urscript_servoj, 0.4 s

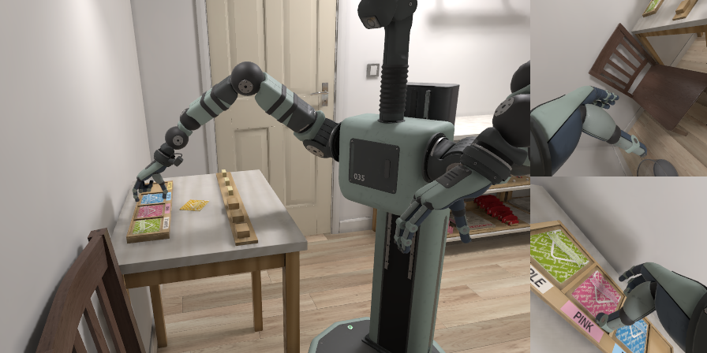R joints 136 15 -50 92 -32 -5 6, 505 -532 62, 1 3 -100, 88 -48 0, 46, tips 12 0 102, 12 79 103, 5 36 62, -8 34 55. L joints 165 66 44 108 65 -32 -81, 437 304 202, -1 0 -100, -77 64 1, 81, tips 13 10 103, 18 -89 104, 3 -89 105, -11 -90 102. Torso joints 590. Base. Camera 960 522 476, -63 -71 -31, -74 67 -3
servoj([2.3694, 0.2602, -0.8725, 1.6074, -0.5582, -0.0880, 0.1034]) # right
rq_move(111) # right
set_thumb([0.012, 0.000, 0.102]) # right
set_index([0.012, 0.079, 0.103]) # right
set_middle([0.005, 0.036, 0.062]) # right
set_ring([-0.008, 0.034, 0.055]) # right
servoj([2.8729, 1.1503, 0.7647, 1.8924, 1.1362, -0.5602, -1.4053]) # left
rq_move(0) # left
set_thumb([0.013, 0.010, 0.103]) # left
set_index([0.018, -0.089, 0.104]) # left
set_middle([0.003, -0.089, 0.105]) # left
set_ring([-0.011, -0.090, 0.102]) # left
set_torso([0.590])
set_base([0.000, 0.000, 0.0000])

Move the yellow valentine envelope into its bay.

servoj([2.4786, 0.2561, -0.9705, 1.8060, -0.6711, -0.0322, -0.1323]) # right
rq_move(101) # right
set_thumb([0.013, -0.003, 0.104]) # right
set_index([0.012, 0.081, 0.105]) # right
servoj([2.8710, 1.1482, 0.7652, 1.8918, 1.1343, -0.5601, -1.4039]) # left
set_base([0.000, 0.000, 0.0001])
